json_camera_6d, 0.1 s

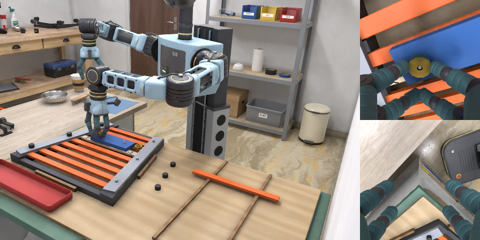R -407 -205 1486, -4 93 38, 97 -6 25, 60, tips 19 -38 131, 19 38 131, -19 37 131, -19 -38 131. L -311 48 1211, -12 94 33, 62 32 -72, 19, tips 18 17 129, 19 -18 130, -19 -5 125, -19 4 126. Base. Camera 587, 4 -92 -38
{"right": {"position": [-0.407, -0.205, 1.486], "rotation": [-0.254, -0.373, 0.892, 0.966, -0.059, 0.250], "gripper": 0.060, "thumb": [0.019, -0.038, 0.131], "index": [0.019, 0.038, 0.131], "middle": [-0.019, 0.037, 0.131], "ring": [-0.019, -0.038, 0.131]}, "left": {"position": [-0.311, 0.048, 1.211], "rotation": [0.779, -0.117, 0.615, 0.616, 0.325, -0.718], "gripper": 0.019, "thumb": [0.018, 0.017, 0.129], "index": [0.019, -0.018, 0.130], "middle": [-0.019, -0.005, 0.125], "ring": [-0.019, 0.004, 0.126]}, "base": [0.000, 0.000, 0.000]}

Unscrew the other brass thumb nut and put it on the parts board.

{"right": {"position": [-0.407, -0.205, 1.486], "rotation": [-0.254, -0.374, 0.892, 0.966, -0.059, 0.250], "gripper": 0.060, "thumb": [0.019, -0.038, 0.131], "index": [0.019, 0.038, 0.132], "middle": [-0.019, 0.038, 0.131], "ring": [-0.019, -0.038, 0.131]}, "left": {"position": [-0.309, 0.048, 1.210], "rotation": [0.709, -0.150, 0.689, 0.697, 0.299, -0.652], "gripper": 0.005, "thumb": [0.018, -0.019, 0.103], "index": [0.019, 0.032, 0.081], "middle": [-0.019, 0.031, 0.089], "ring": [-0.019, -0.031, 0.090]}, "base": [0.000, 0.000, 0.000]}
